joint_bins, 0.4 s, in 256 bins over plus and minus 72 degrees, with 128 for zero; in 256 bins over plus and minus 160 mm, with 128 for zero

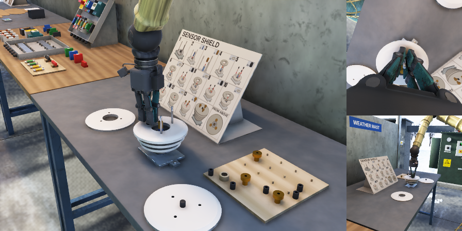R joints 127 36 17 118 -79 -36 -27, 620 -300 117, 0 0 -100, 99 -10 0, 7. Torso joints 775. Camera -137 -812 555, 78 44 -43, 49 -87 0

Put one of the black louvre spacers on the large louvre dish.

128 128 128 128 128 128 128 39 128
